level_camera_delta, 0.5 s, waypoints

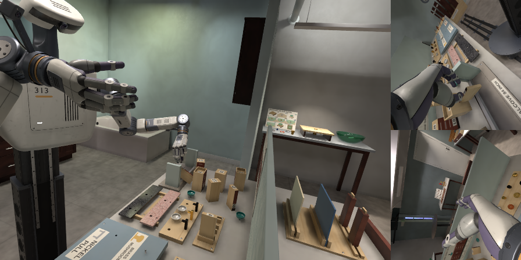R -146 14 440, 88 -12 46, 46 43 -78, 96, tips 15 -12 123, 21 106 124, 4 106 125, -13 107 122, -28 104 102. L -33 438 1064, 29 95 -9, 33 -1 94, 21, tips 15 -29 124, 24 -65 125, 6 -64 125, -10 -40 66, -21 -39 60. Base. Camera 579, 3 24 97, 99 -11 0

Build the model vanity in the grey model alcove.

R500500500 L520502494520497561501t500500500i500500500m500500500r500500500l500500500 B500500500
